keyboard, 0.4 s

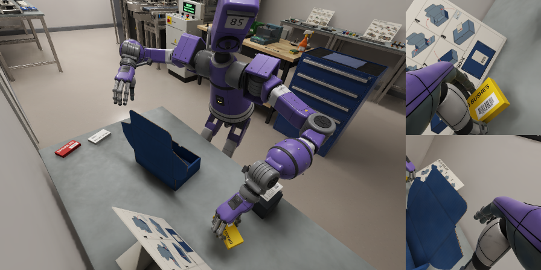R -266 449 735, 0 93 -37, 1 -37 -93, 96, tips 15 -14 122, 21 107 124, 4 108 125, -13 108 121. L 141 649 321, 9 97 -21, 92 0 40, 50, tips 15 -11 124, 21 -75 126, 4 -76 125, -12 -72 121. Base. Camera 739, 6 63 77, 100 -10 0

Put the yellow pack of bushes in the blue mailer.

L> a41 r8 w82 e16 x15
